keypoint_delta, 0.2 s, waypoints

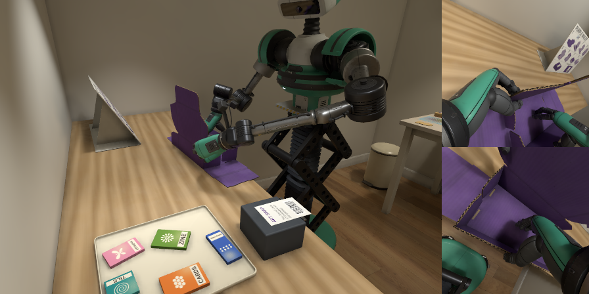R -13 439 1057, 29 94 17, -82 34 -46, 78, tips 19 12 125, 21 105 125, 4 105 125, -12 107 121, -28 103 103. L -68 370 876, -22 40 89, 87 -33 36, 2, tips 14 -29 124, 23 -44 123, 6 -48 125, -10 -43 56, -22 -42 51. Base. Camera 475, 0 39 92, 100 -1 0

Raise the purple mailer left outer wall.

R498509501508493504503501500t500501500i500502499m501506500r500500500l500501499 L498501500531489512469513487t501517500i501474502m500478500r500501505l501502505 B500500500
